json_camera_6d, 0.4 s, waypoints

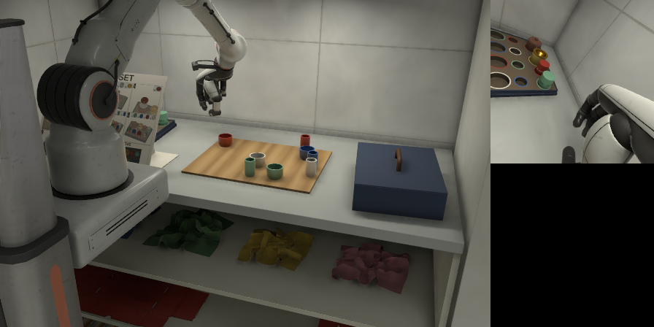R -126 -174 1638, -1 90 44, -45 -40 80, 23, tips 23 35 155, 24 98 156, 9 61 106, -14 57 94, -30 56 85. Base. Camera 580, 0 -92 -40
{"arm": {"position": [-0.126, -0.174, 1.638], "rotation": [-0.892, 0.186, -0.413, -0.453, -0.395, 0.799], "gripper": 0.023, "thumb": [0.023, 0.035, 0.155], "index": [0.024, 0.098, 0.156], "middle": [0.009, 0.061, 0.106], "ring": [-0.014, 0.057, 0.094], "little": [-0.030, 0.056, 0.085]}, "base": [0.000, 0.000, 0.000]}

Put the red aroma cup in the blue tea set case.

{"arm": {"position": [0.009, -0.144, 1.583], "rotation": [-0.892, 0.184, -0.414, -0.453, -0.388, 0.803], "gripper": 0.023, "thumb": [0.023, 0.035, 0.155], "index": [0.024, 0.098, 0.156], "middle": [0.009, 0.061, 0.106], "ring": [-0.014, 0.057, 0.093], "little": [-0.030, 0.056, 0.085]}, "base": [0.000, 0.000, 0.000]}
